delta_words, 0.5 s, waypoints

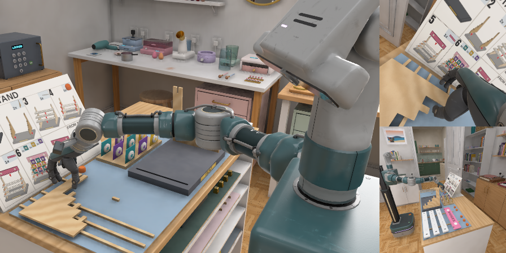R -337 585 897, 1 100 -1, -89 1 46, 52, tips 15 13 124, 24 81 125, 6 80 126, -10 41 66, -22 39 59. Base. Camera 624, 2 40 92, 100 -4 0

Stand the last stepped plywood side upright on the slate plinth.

R left 1 down 14 near 1 tipaway 0 close 19t501518498i500490499m501490498r500500498l501500499 B500500500
